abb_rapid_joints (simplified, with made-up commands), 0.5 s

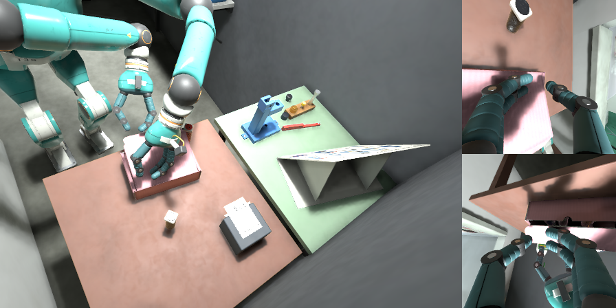R joints 145 11 -101 83 75 -103 34, 540 76 112, 60 -46 -65, 46 87 -19, 21, tips 0 -19 146, 12 18 147, -12 19 147. L joints 122 56 -80 77 -69 54 -58, 676 28 103, 17 -55 -82, -22 -83 51, 24, tips 0 19 145, 12 -18 147, -12 -26 148. Torso joints 218. Base. Camera 966 -129 727, -27 50 -82, 65 72 23
T_ROB_R: MoveAbsJ [145.2,10.6,-101.1,83.1,75.1,-102.9,33.7], v10, fine, tool0;
T_ROB_R: g_MoveTo 20.7;
T_ROB_R: Set_thumb [0.0,-19.3,145.8];
T_ROB_R: Set_index [11.5,18.4,146.6];
T_ROB_R: Set_middle [-11.5,18.5,146.7];
T_ROB_L: MoveAbsJ [121.7,55.7,-80.5,77.1,-68.6,53.7,-57.9], v10, fine, tool0;
T_ROB_L: g_MoveTo 24.0;
T_ROB_L: Set_thumb [0.0,19.4,145.5];
T_ROB_L: Set_index [11.5,-17.9,146.6];
T_ROB_L: Set_middle [-11.5,-25.5,148.2];
Set_torso [218.2];
Set_base [0.0,0.0,0.0];

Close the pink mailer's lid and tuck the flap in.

T_ROB_R: MoveAbsJ [145.3,10.6,-101.0,83.0,75.1,-102.9,33.5], v10, fine, tool0;
T_ROB_R: g_MoveTo 20.3;
T_ROB_R: Set_thumb [0.0,-19.2,145.7];
T_ROB_R: Set_index [11.5,18.0,146.5];
T_ROB_R: Set_middle [-11.5,18.2,146.6];
T_ROB_L: MoveAbsJ [121.7,55.6,-80.5,77.1,-68.7,53.7,-57.9], v10, fine, tool0;
T_ROB_L: g_MoveTo 21.9;
T_ROB_L: Set_thumb [0.0,19.2,145.4];
T_ROB_L: Set_index [11.5,-17.2,146.4];
T_ROB_L: Set_middle [-11.5,-19.6,147.1];
